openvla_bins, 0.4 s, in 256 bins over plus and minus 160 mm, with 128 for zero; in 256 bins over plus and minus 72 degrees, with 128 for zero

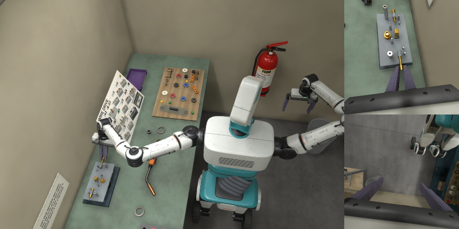R 734 -27 1645, 7 57 82, -98 -11 17, 128. L -420 263 1700, -16 81 57, -98 -20 2, 14. Base. Camera 1600, -7 -57 -82

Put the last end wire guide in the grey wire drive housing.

128 128 128 128 128 128 255 125 144 117 128 128 128 1 128 128 128
